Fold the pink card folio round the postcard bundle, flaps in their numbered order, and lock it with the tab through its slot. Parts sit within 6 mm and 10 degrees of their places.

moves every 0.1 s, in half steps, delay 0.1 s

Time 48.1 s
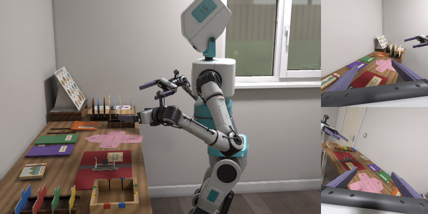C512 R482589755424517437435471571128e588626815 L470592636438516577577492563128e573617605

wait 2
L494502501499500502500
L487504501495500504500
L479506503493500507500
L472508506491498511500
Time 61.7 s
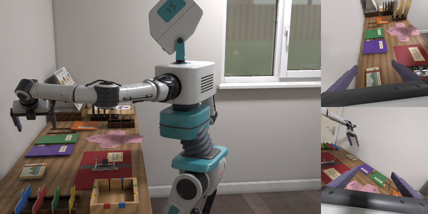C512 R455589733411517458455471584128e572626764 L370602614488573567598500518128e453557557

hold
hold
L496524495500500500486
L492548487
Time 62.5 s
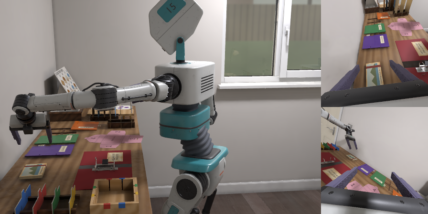C512 R455589733411517458455471584128e572626764 L367619610488573567598500517114e450560560

L489576483
L490572486
L492556490
L496538495
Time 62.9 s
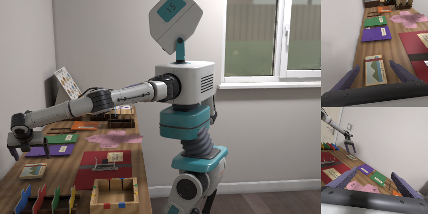C512 R454589733411517458455471584128e572626764 L365635607488573568598500517114e445564564

L498518499
hold
hold
hold
L499514509
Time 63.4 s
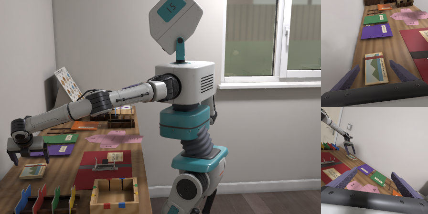C512 R455589733411517458455471584128e572626764 L365637607488573567598500518114e445565565

L498530518
L497536519
L495534518500502500500
L499530512
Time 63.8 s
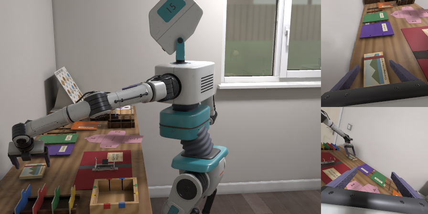C512 R455589733411517458455471584128e572626764 L364644610488573567599500517114e442568568

L500522507
L499510502
L500504500
hold
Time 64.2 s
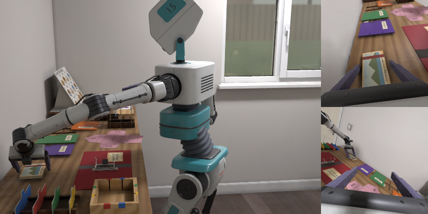C512 R455589733411517458455471584128e572626764 L364647611489573567599500517114e442569569

L500500500500500500470
hold
hold
hold
hold
